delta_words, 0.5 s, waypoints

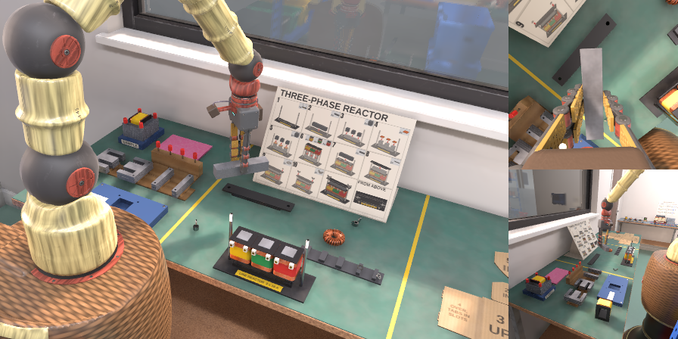R 5 714 1096, 0 100 1, 36 1 -93, 29. Base. Camera 878, 3 56 83, 100 -6 0

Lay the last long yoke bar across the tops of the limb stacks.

R right 52 up 51 near 181 tipnear 1 cw 30 close 29 B500500500
